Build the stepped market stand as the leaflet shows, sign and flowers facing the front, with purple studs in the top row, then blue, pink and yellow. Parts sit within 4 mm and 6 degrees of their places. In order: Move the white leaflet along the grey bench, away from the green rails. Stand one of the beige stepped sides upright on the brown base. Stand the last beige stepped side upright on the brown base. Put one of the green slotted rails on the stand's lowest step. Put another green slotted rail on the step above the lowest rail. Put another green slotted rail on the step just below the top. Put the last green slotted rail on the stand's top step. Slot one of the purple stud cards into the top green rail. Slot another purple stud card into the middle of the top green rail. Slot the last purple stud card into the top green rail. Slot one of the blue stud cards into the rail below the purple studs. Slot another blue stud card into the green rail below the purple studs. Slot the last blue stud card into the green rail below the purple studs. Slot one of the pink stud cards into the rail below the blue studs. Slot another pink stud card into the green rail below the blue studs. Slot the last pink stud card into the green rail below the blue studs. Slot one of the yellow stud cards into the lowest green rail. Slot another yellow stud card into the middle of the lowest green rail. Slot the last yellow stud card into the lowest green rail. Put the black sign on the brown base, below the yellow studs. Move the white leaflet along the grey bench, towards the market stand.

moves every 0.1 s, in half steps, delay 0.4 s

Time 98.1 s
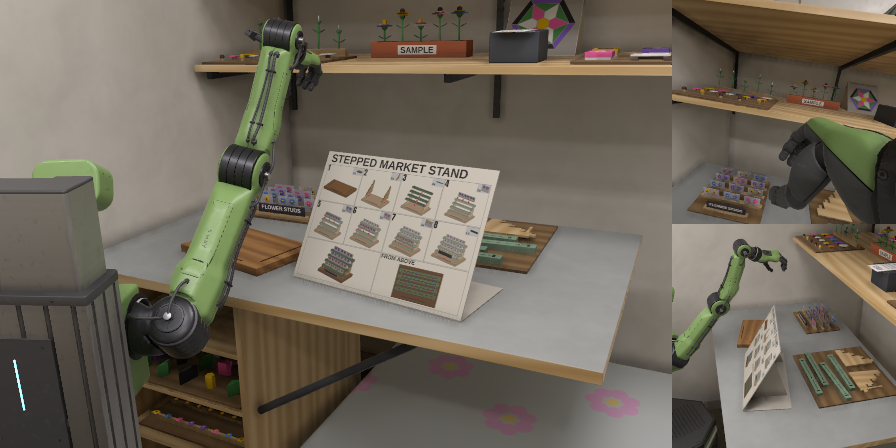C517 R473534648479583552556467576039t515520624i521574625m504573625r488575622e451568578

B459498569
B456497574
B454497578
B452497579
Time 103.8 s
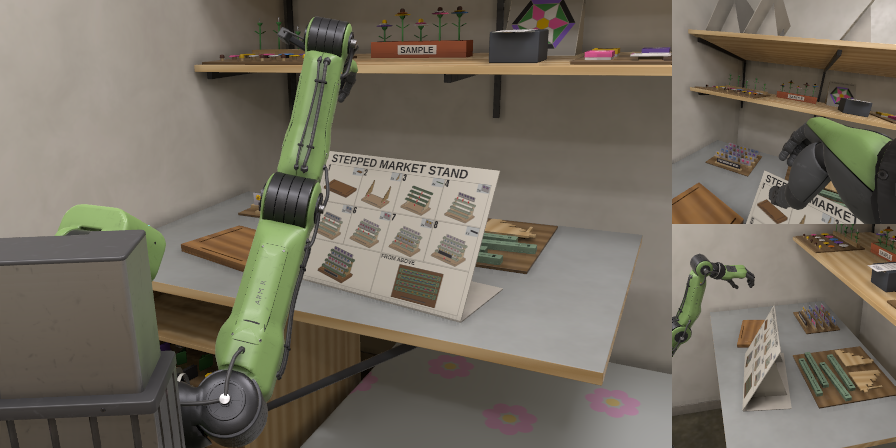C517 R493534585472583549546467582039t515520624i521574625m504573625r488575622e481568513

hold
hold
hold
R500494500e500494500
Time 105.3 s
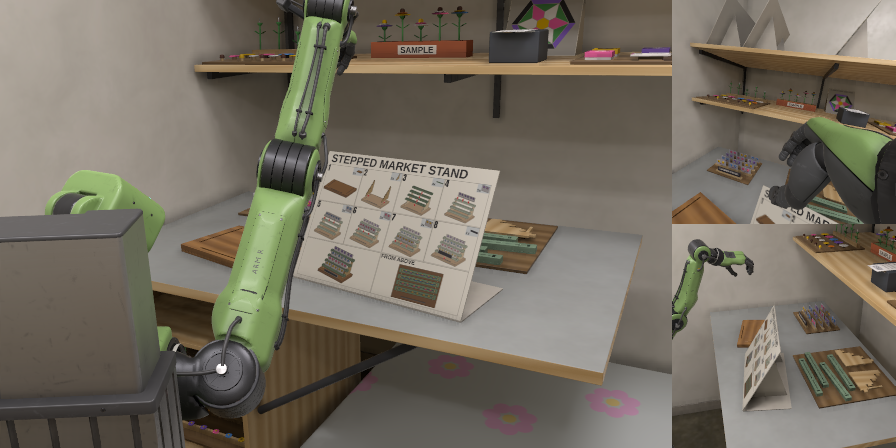C517 R493519585472582549545466582039t515520624i521574625m504573625r488575622e481553511

R500454500e500458500
R500458500e499460506
R498468501e499472520
R499480503e500484514
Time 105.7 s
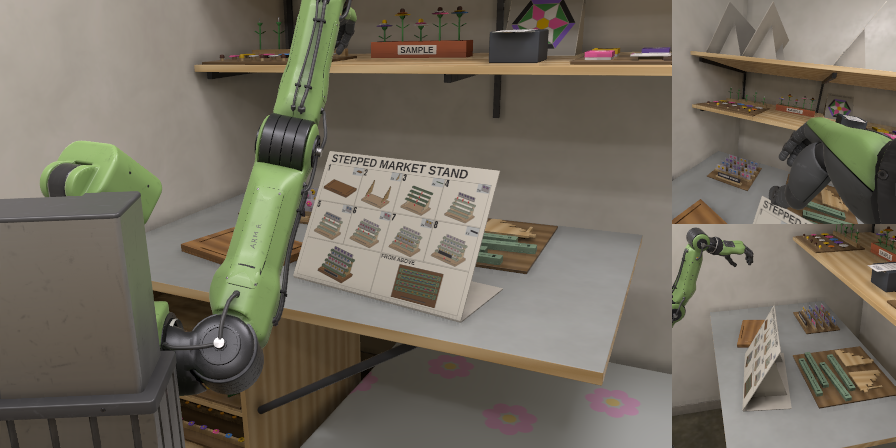C517 R493509585471582549545466582039t515520624i521574625m504573625r488575622e481542511

hold
hold
R512516507496500501500
R526536516491502501500
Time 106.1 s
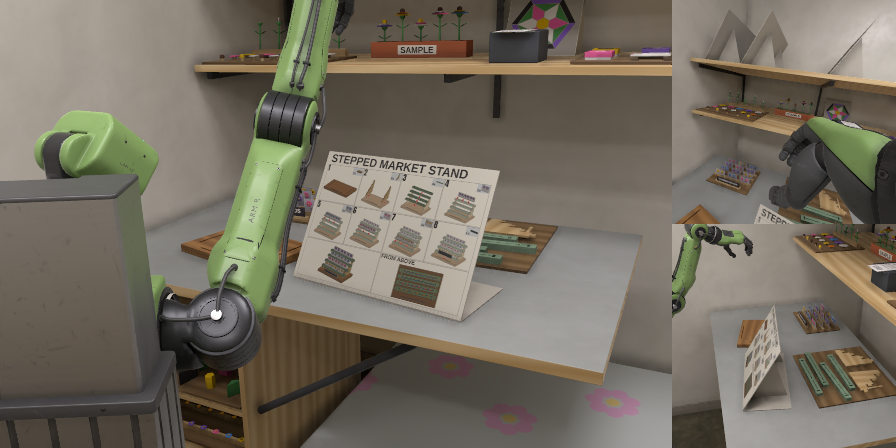C517 R493500585472583549546467582039t515520624i521574625m504573625r488575622e481534513

R540554523488504503500
R550566527485504506500
R559578525482506505500
R563586522482508505500
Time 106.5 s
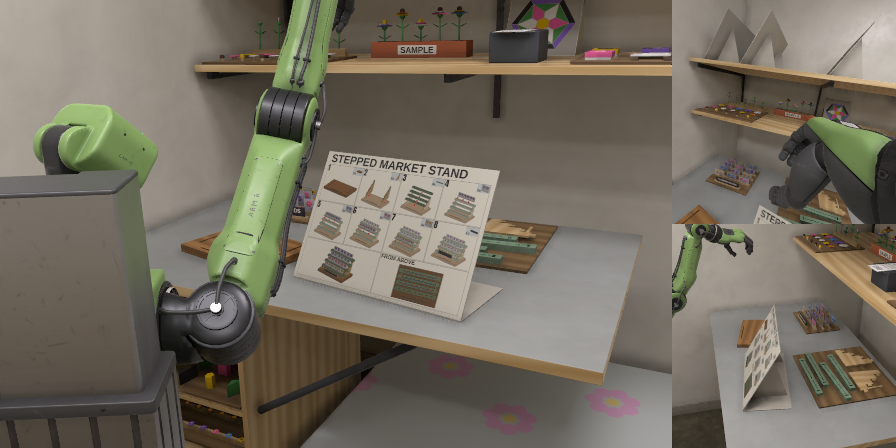C517 R494500586472583548546468583039t515520624i521574625m504573625r488575622e481534513

R565592521480508506500
R566592515480506506500
R567592510480506506500
R568594504480508506500
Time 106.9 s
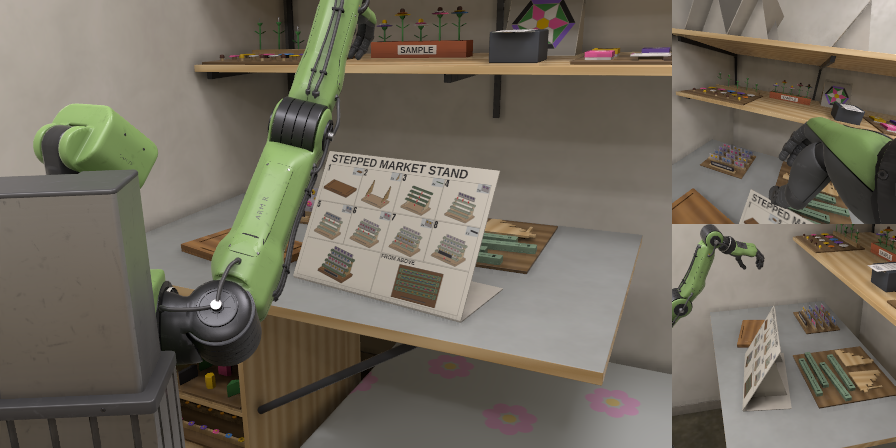C517 R505515591471587539550479584039t515520624i521574625m504573625r488575622e487539517

R566596501480508506500
R561592497482508505500
R544578494482506502500
R528562495484504501500
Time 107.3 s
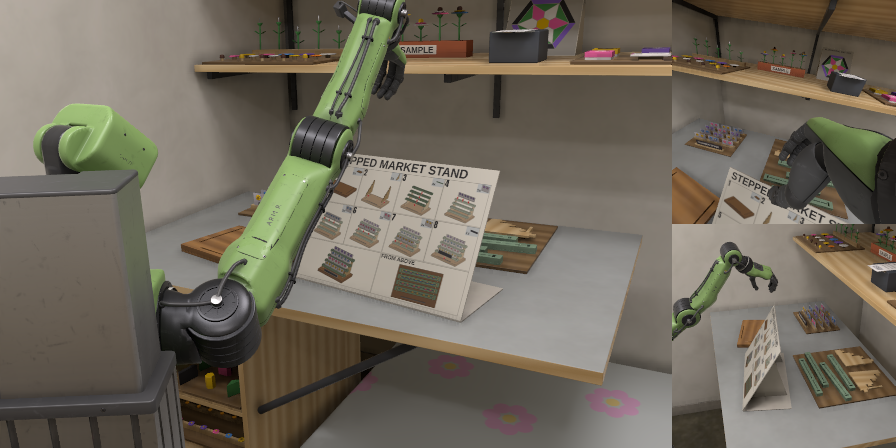C517 R519535594468591527555494583039t515520624i521574625m504573625r488575622e495548520

R513542498488502501500
R504526499493502500500
R501512497
R499504498
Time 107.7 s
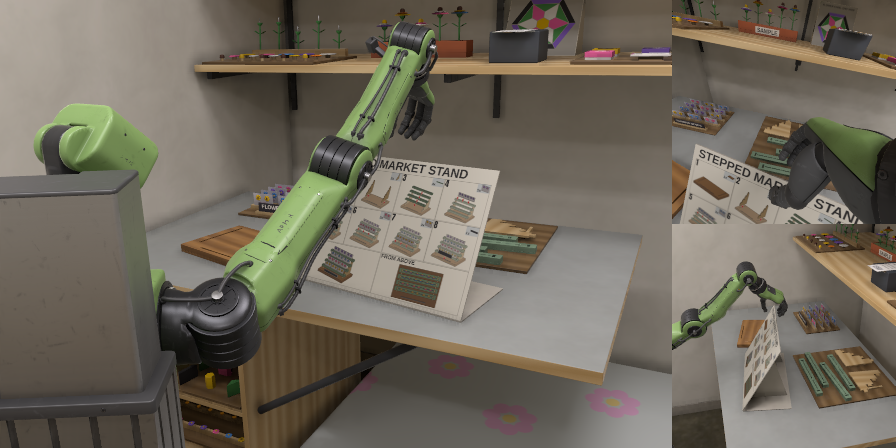C517 R532555593465593516559508580039t515520624i521574625m504573625r488575622e502557522

hold
hold
hold
R501502502
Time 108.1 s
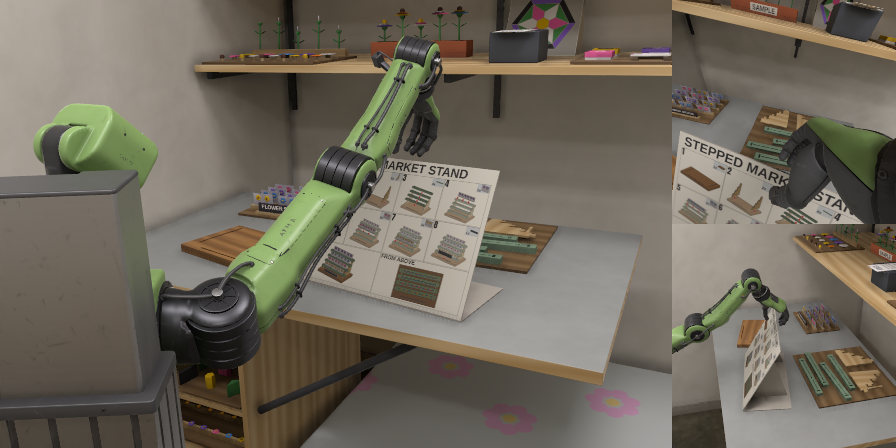C517 R534562593465593511560514578039t515520624i521574625m504573625r488575622e503561524

R502504503500498500500
R501504502
hold
hold
hold
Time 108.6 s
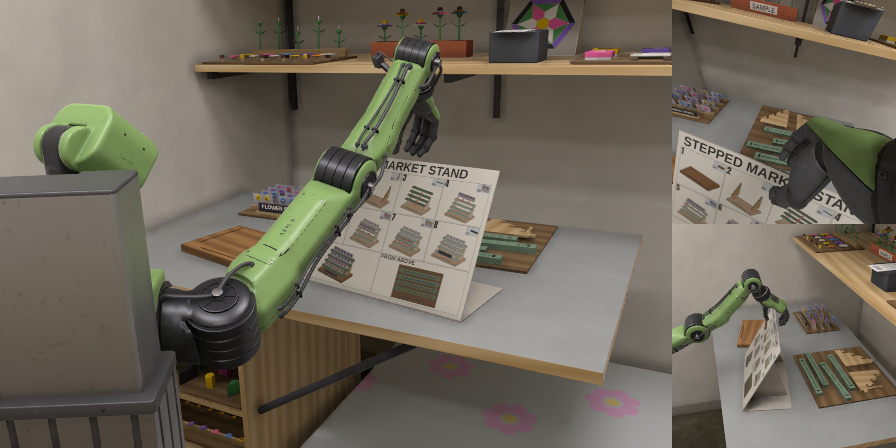C517 R534562593465593511560513579039t515520624i521574625m504573625r488575622e503561524

R500504500
R500518500e500516500
R499534498e499534498
R499542498e500542500
R499536498e500538500
R497524499e500524500
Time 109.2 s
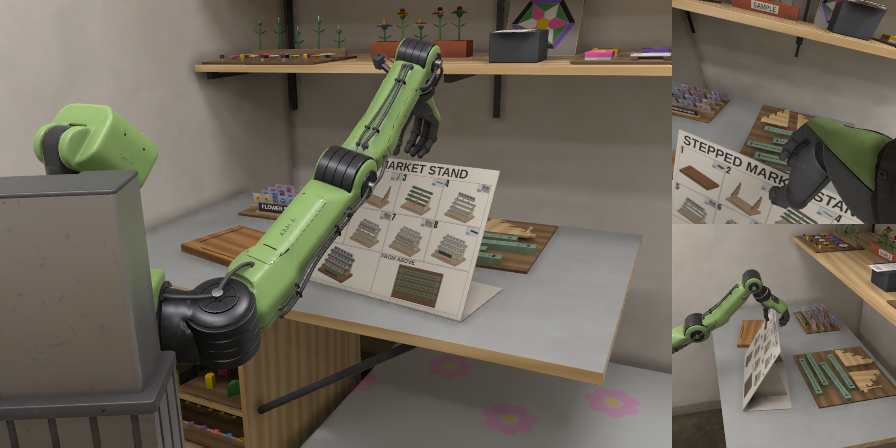C517 R535563593465593510560514579039t515520624i521574625m504573625r488575622e503560523

hold
hold
hold
hold
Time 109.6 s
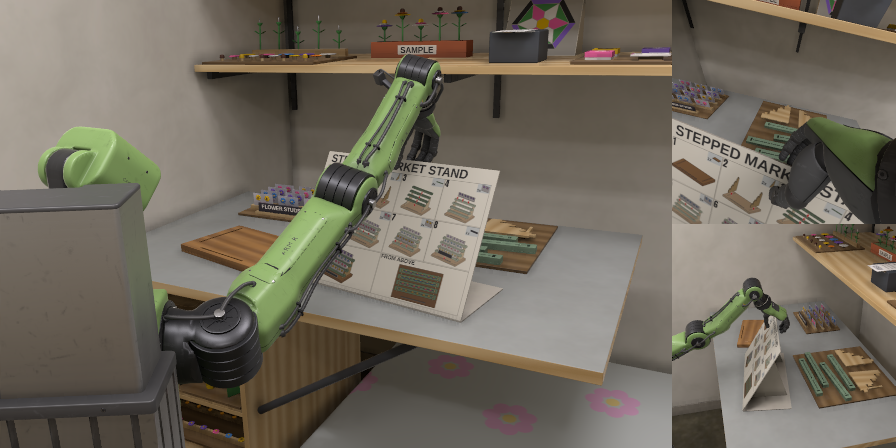C517 R535571593465593510560514579039t515520624i521574625m504573625r488575622e503569523

Rt500502500i500497500m500497500r500497500
R500500500t500504500i500495500m500495500r500495500
Rt500504500i500495500m500495500r500495500
Rt500504500i500495500m500495500r500495500
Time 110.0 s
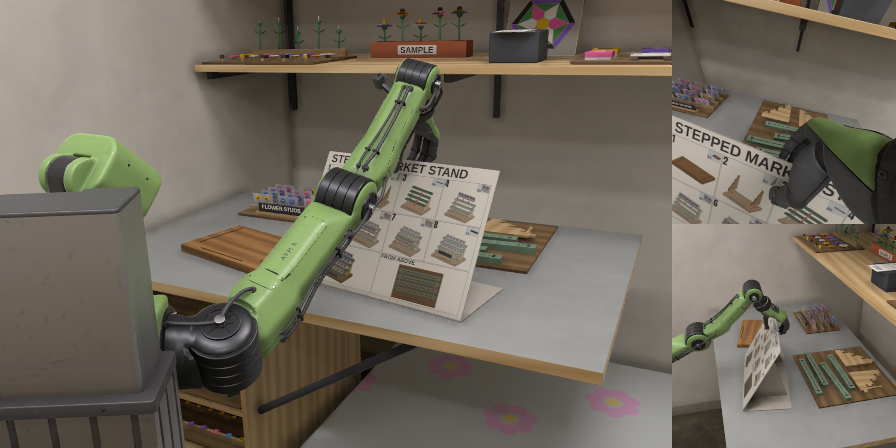C517 R534572593465593510560514579039t515520624i521574625m504573625r488575622e503570523

Rt500503500i500495500m500495500r500495500
Rt500503500i500495500m500495500r500495500
Rt500504500i500495500m500495500r500495500
Rt500504500i500495500m500495500r500495500
Rt500504500i500495500m500495500r500495500
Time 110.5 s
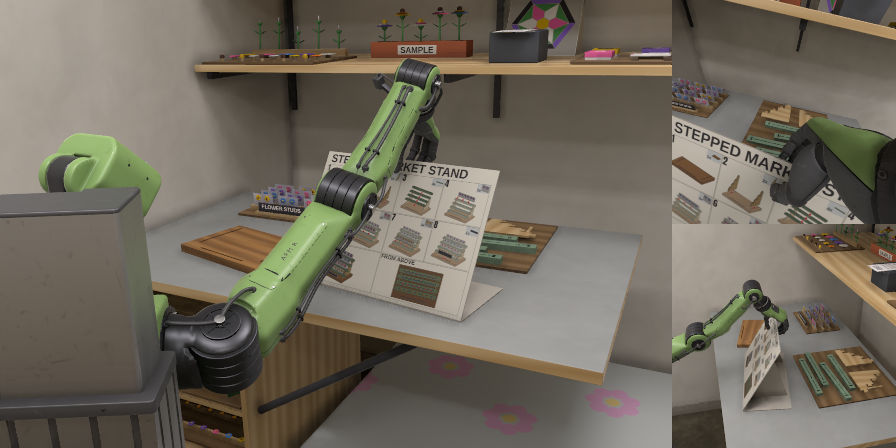C517 R535572593465593510560514579029t515524624i521568625m504568625r488569622e503570523

Rt500504500i500494500m500495500r500494500
Rt500504500i500494500m500495500r500494500
Rt500504500i500494500m500495500r500494500
Rt500504500i500499499m500495499r500494500
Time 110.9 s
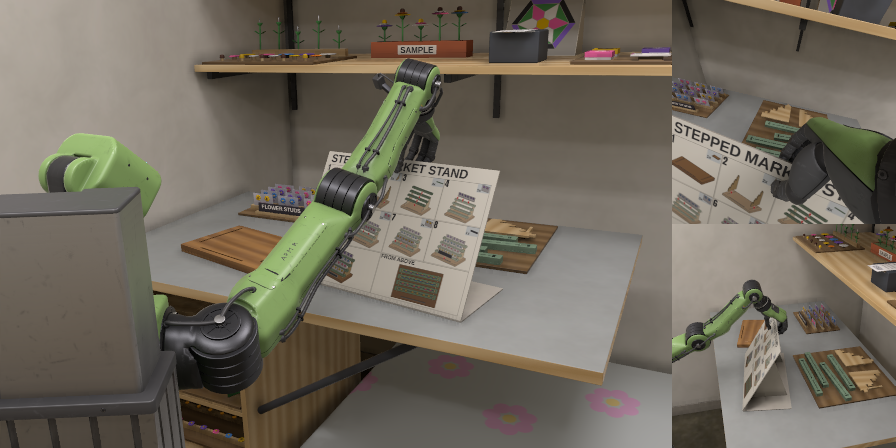C517 R535572593465593510560514579019t515528624i521562626m504562625r488563622e503570523

Rt499504500i500500499m500495500r500495500
Rt499504500m500496500
Rt500505500m500501500
Rt500505500m500501499
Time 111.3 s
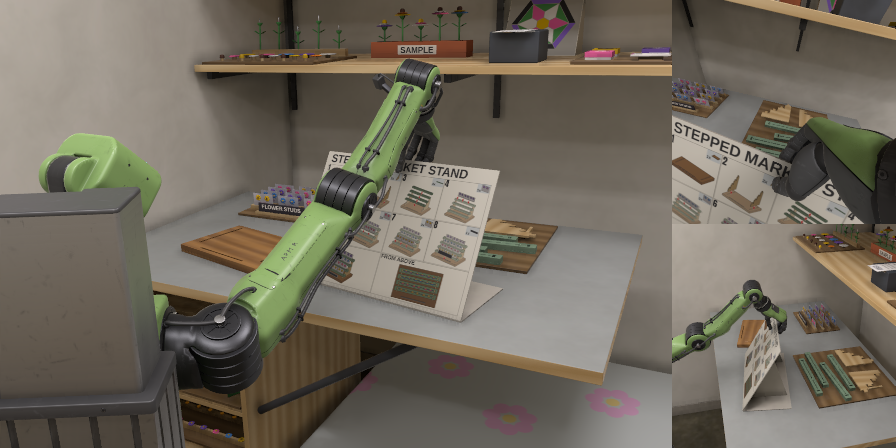C517 R535572593465593510560514579009t516532624i521557626m504556626r488556622e503570523

Rt500503499i500499500m500497499r500497499
Rt502516494i499491497m500491497r501496498
Rt504529485i499483492m501487494r501494497
Rt505535480i499480490m501487492r501493497
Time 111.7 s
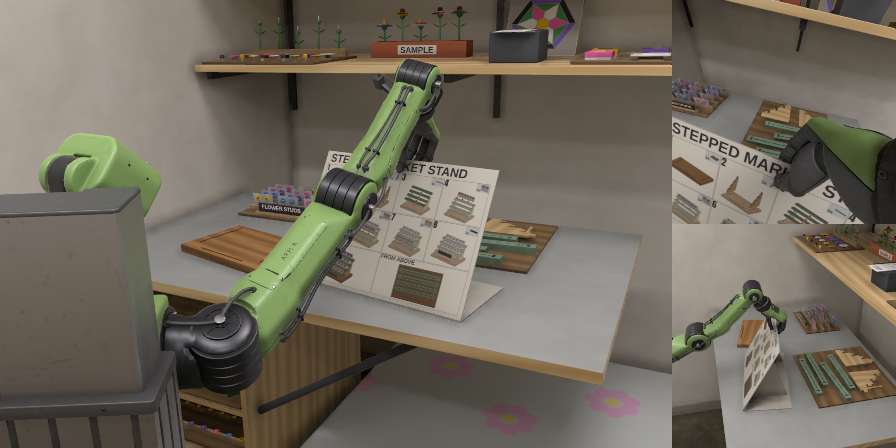C517 R535572593465593510560514579003t515537624i521556625m504552626r487552622e503570523

Ri499482491m501487493r501494497
Ri499481491r501494497
Rt504533482m499486493r501494497
R499498498m497486492
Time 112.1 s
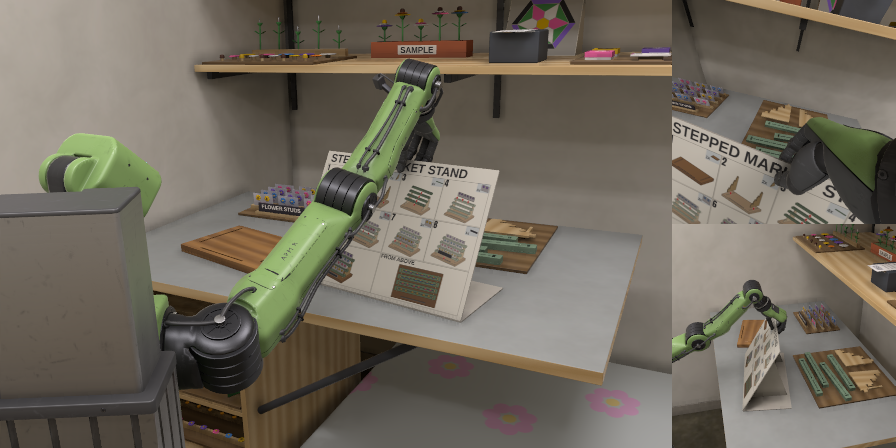C517 R535572593465593510560514579000t515540624i521554624m504551626r488551622e503570523

hold
hold
R499494498
R499486498e500486500
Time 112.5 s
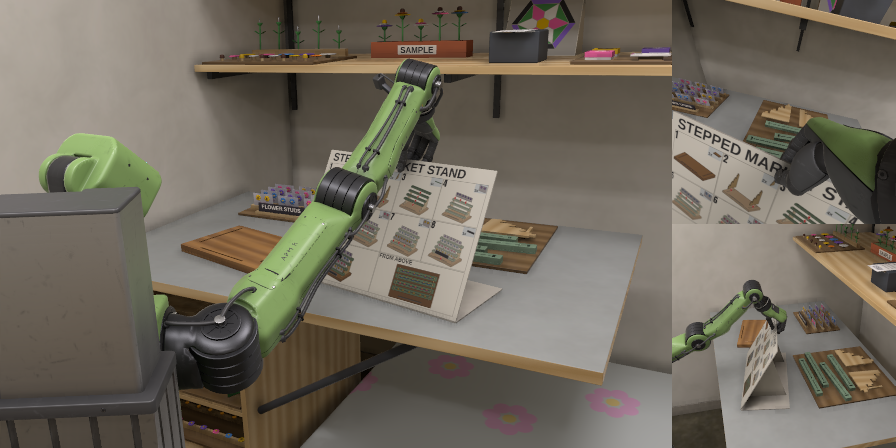C517 R535572593465593510560514579000t516541623i519553624m507551626r488550621e503570523

R499470498e501472502
R499456498e500460500
R499444498e499452498
R500444500t504533482m501487493r501498499e499452498
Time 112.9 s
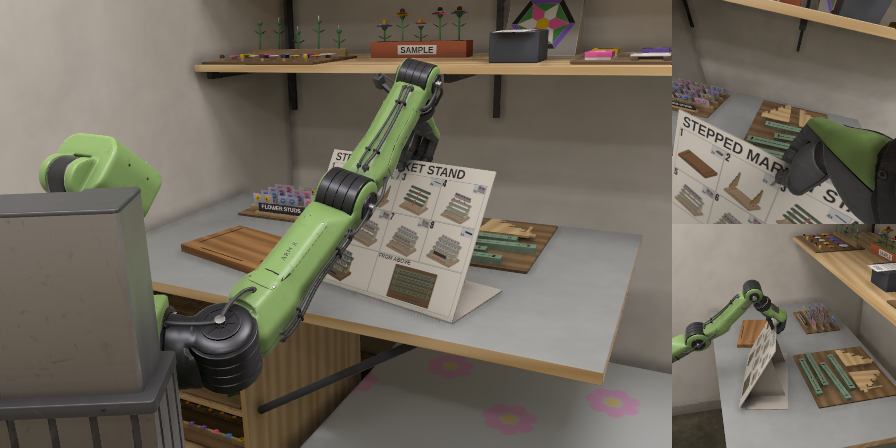C517 R535572593465593511560514579000t515541623i517553624m504551626r487549621e503569523

R498450501e499454498
R498454501t503534481i502481490m501488493r500500501e500456500
R500456500e500458500
R499464498e501462502
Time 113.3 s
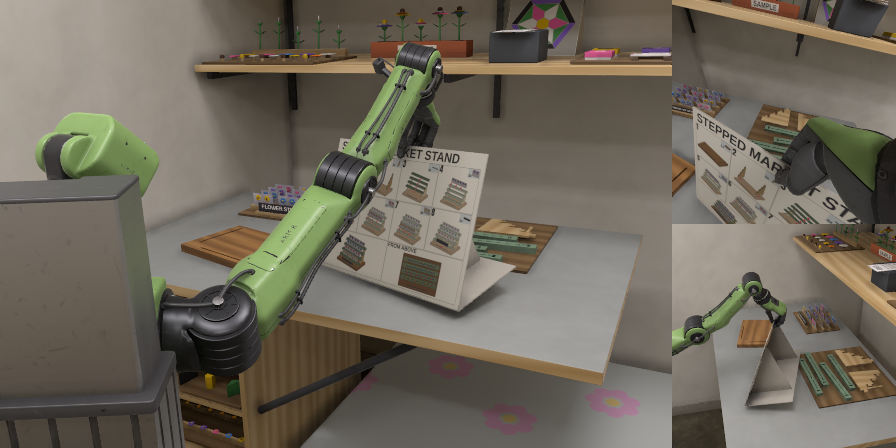C517 R535563593465593511560513579000t515541623i517553624m504550625r488547620e503561523

R499480498t502534481i499482491r500498499e501478502
Ri498484492r501496498
hold
Ri496485493
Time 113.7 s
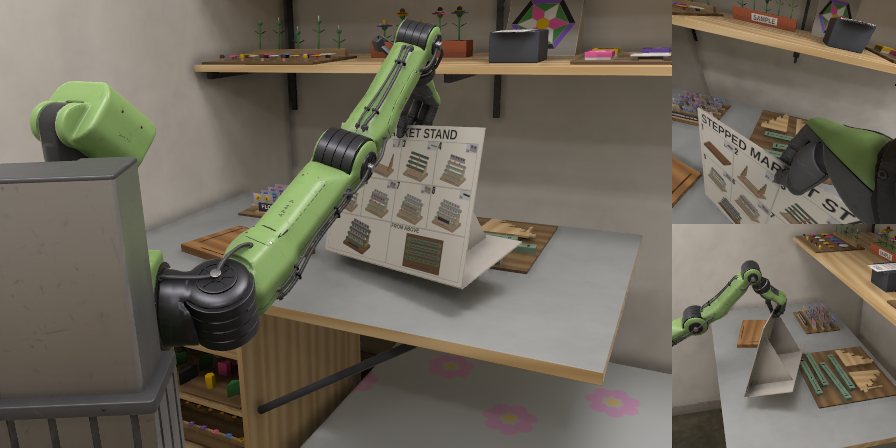C517 R534553593465593511560513579000t516540623i520553624m504550625r488547621e503551523

Rt500536480i492490495
Ri494488494
R499494498t501534481i500482491
R499486498t500531482i500478489r500498499e500486500
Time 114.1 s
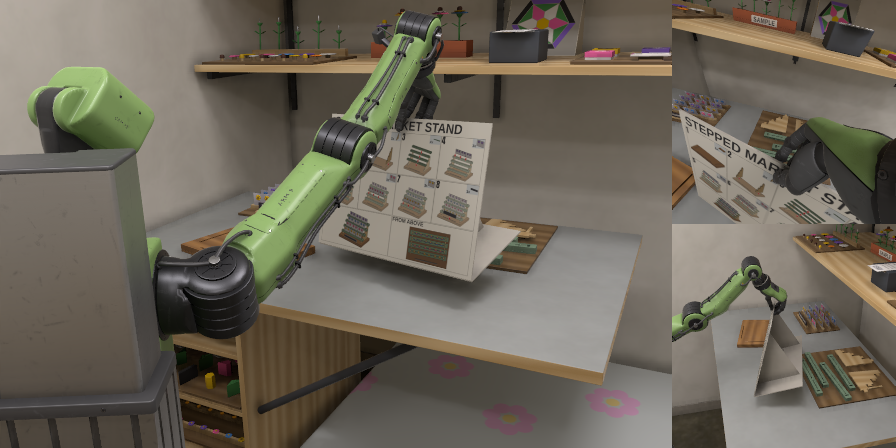C517 R535551593465593510560514579000t518539624i528551624m504550625r488548621e503548523

R499474498498500501500e500474500
R499462498t498532482i498480490r500497499e500462500
R499454498e500456500
R499446498i500479490e499452498
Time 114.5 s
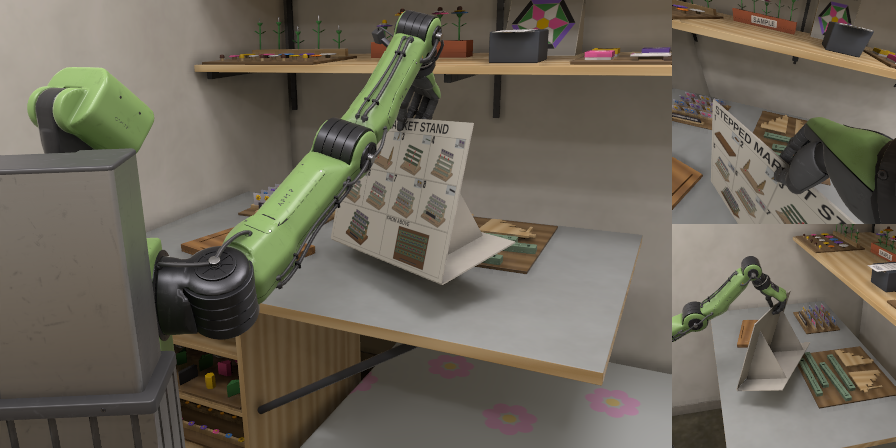C517 R535550593465593511560513579000t518542623i521556625m504549625r489545620e503548523

R499440498e499448496
R500444500e499452498
R500450500e500456500
R501452502t498531483r501499499e500456500
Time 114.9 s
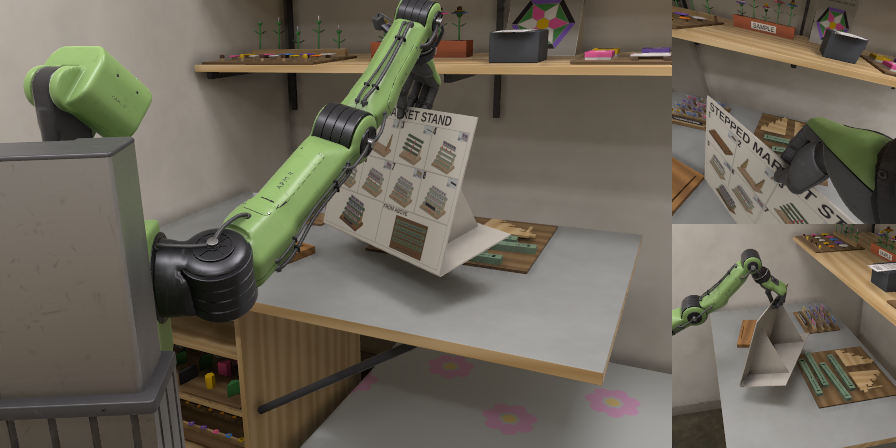C517 R535543593465593510560514579000t517542623i520555625m504550625r488545620e503541523

R500450500e500454500
R500450500e500456500
R500452500t497531483m501489494r501496498e500456500
R498452501e500456500
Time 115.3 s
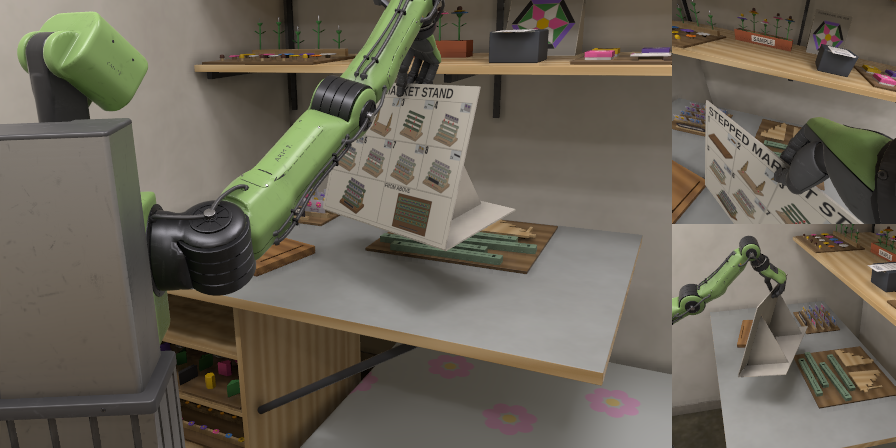C517 R534531593465593511560513579000t517542623i520555625m504550625r488545620e503530523

R500454500e500458500
R500450500e500456500
R500452500e500456500
R500450500t496531482r500497498e500456500
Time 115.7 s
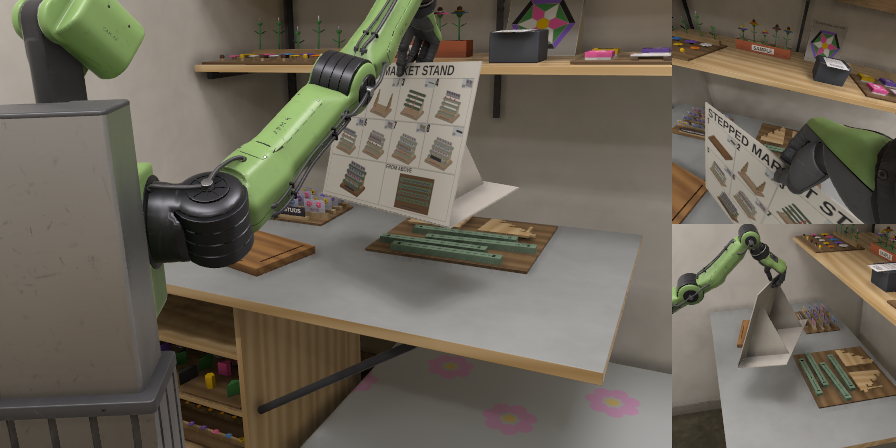C517 R534521593465593511560513579000t517542623i520555625m504550625r489545620e503520523

R500452500e500456500
R500456500e500458500
R500466500e501464504
R500476500e499480503
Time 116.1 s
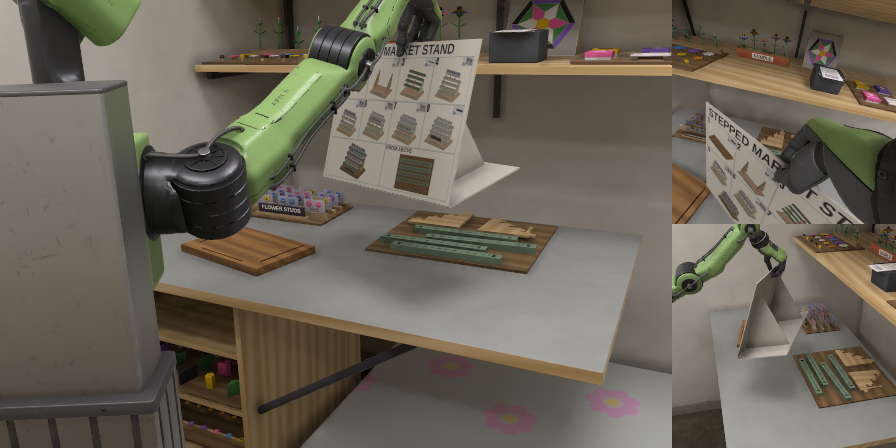C517 R535511593465593511560513579000t517541623i520555625m503549625r489545620e503510523

hold
Rt495531483r501496498
hold
hold
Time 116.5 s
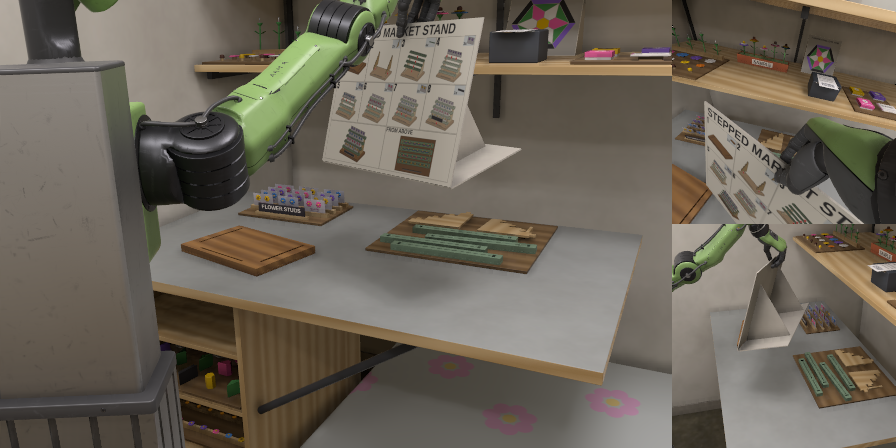C517 R535503593465593510560514579000t516541623i520555625m503549625r488545620e503500523

hold
R503502498500502500500
R512510497498506501500
R522518497499510503500
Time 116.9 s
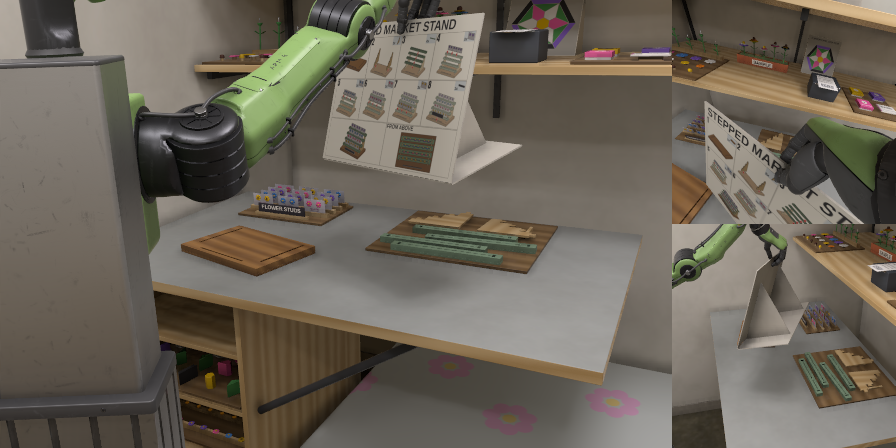C517 R535502593465593510560514579000t516541623i520555625m503549625r488545620e503499523

R531522496499512503500
R537528494498514504500t494531482
R542534491499516506500
R551540489499520506500
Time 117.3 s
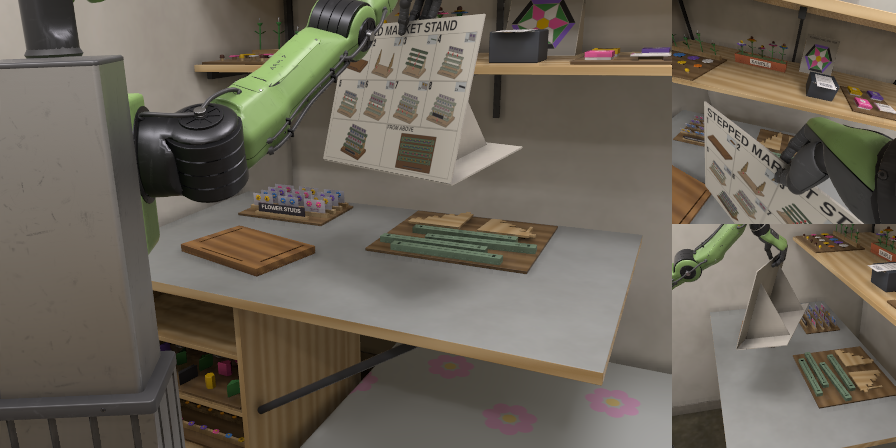C517 R536503593465593511561515578000t516541623i520555625m503549625r488545620e504500523

R559544487499524506500
R561546483498524504500
R561546480498524504500
R559544477498524504500t493531483r501495497
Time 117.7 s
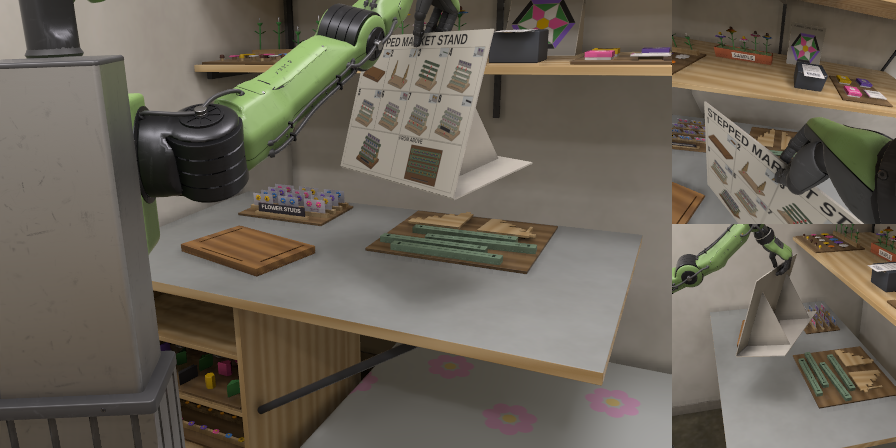C517 R544509592463592514569517571000t516541623i520555625m503549625r488545620e508504522

R560542474498524504500
R559540472499524503500
R559540469499524503500
R558540468498524501500
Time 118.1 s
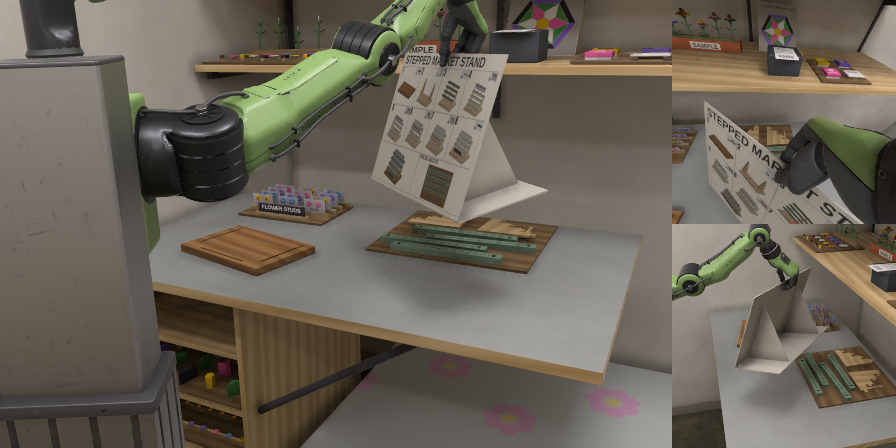C517 R558520589462591520579521557000t516541623i520555625m503549625r488545620e514510520

R558538465498524501500
R558536461498524501500
R557536459499524498500
R556532457499524498500
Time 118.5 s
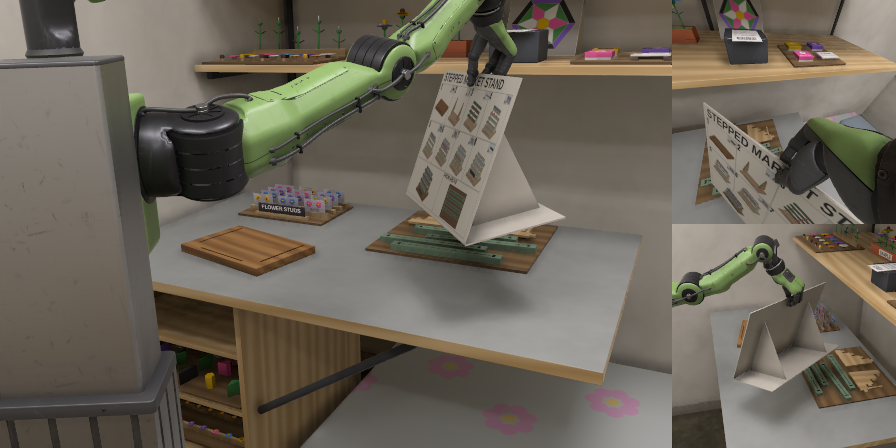C517 R571529584464590526588523542000t515541624i520554624m503549625r488544620e519515517

R554530456500524500500
R553528454499524498500
R553528450499524498500
R553526450501522497500
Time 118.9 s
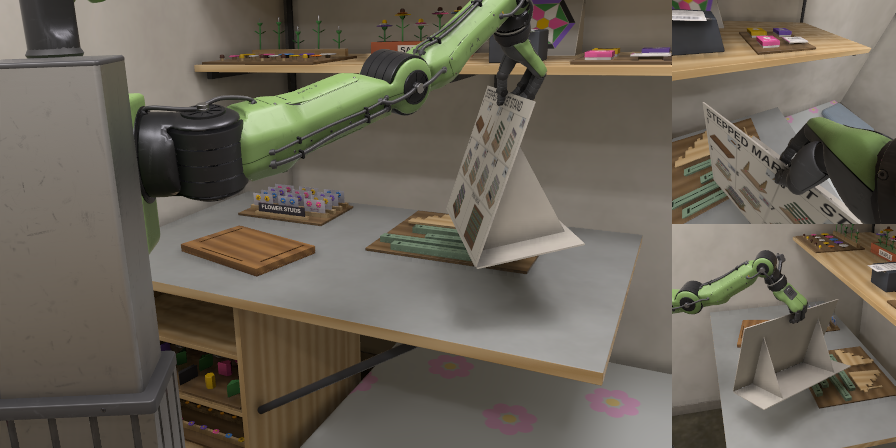C517 R585538576469590531594524525000t515540624i520554624m503549625r488544620e524521513

R552524448499522496500
R549520445499524496500
R548516443499522496500
R543512449499520496500
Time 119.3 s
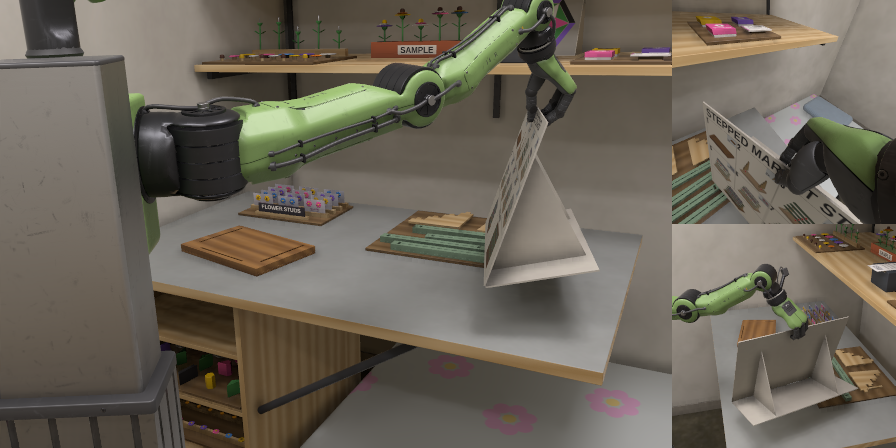C517 R597545566476590536597523507000t515540624i520554624m503549625r488544620e529525508

R534510455499518496500
R527506465499514496500
R521504471501510497500
R514502478501506497500
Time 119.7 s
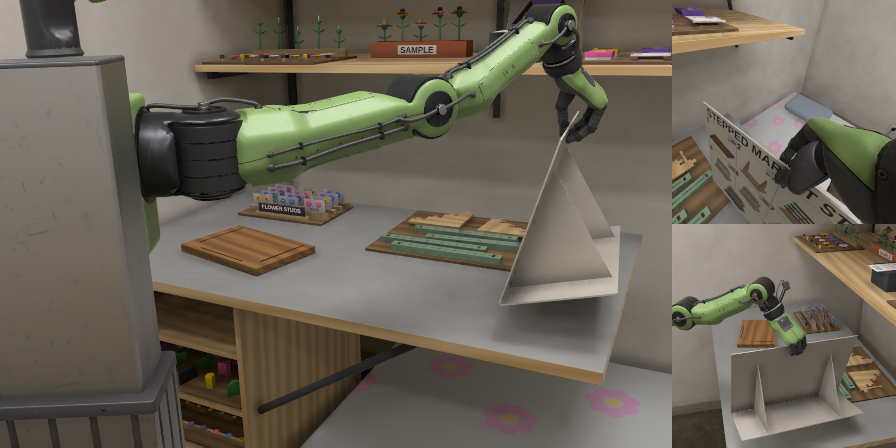C517 R609550555485591539597520490000t515540624i520554624m503549625r488544620e533529502

R509500484499504498500
R502498492t494532482i500481491m502490495r501494497
R498496497500502500500
R497496499
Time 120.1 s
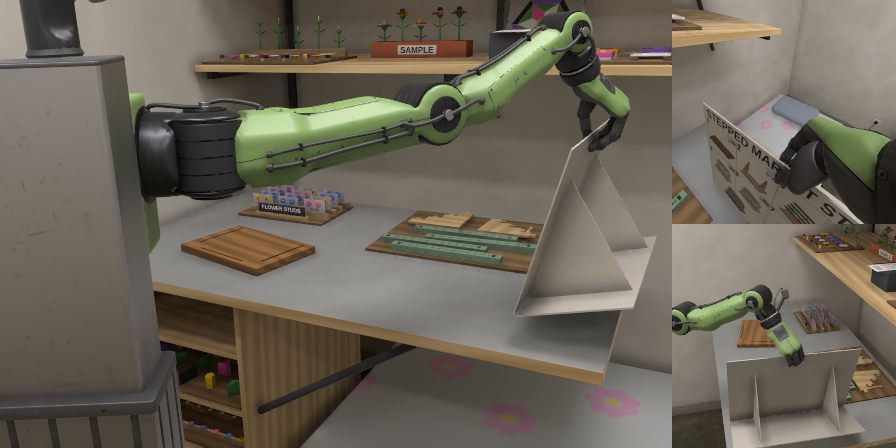C517 R617552547492591541596518480000t515540624i520554624m503549625r488544620e535531498

Ri501480490r502497498
hold
hold
Ri500482491r502495497
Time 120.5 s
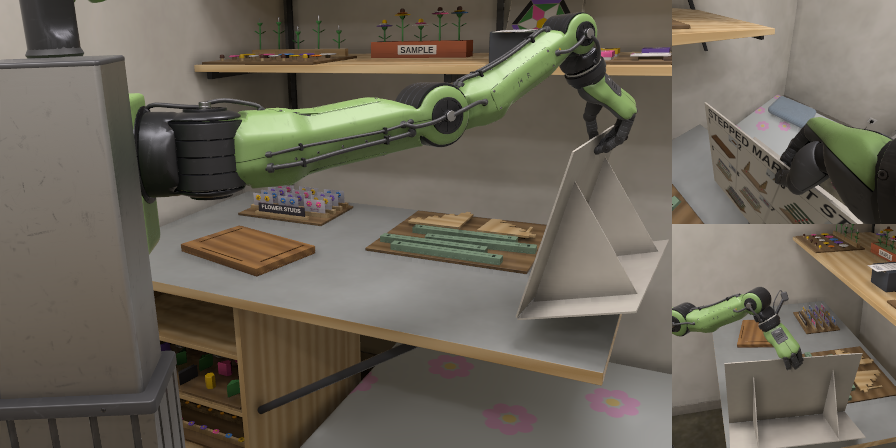C517 R618553545493591541596517478000t515540624i519554624m506550625r487543619e536531497

Rr502493496
hold
Ri500481491m498489494r500495496
R497498499i501480490r499497497
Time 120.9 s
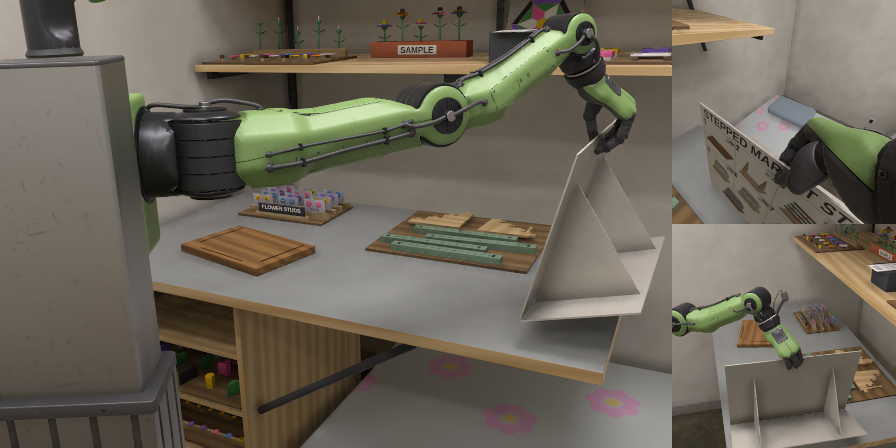C517 R618553545494591541596517477000t515540624i520553624m507550626r488545620e536531497

hold
R497498499500498500500i499483492m502491495
R497496499500496500500i500482491r501494497
R497496499501494502500i501480490
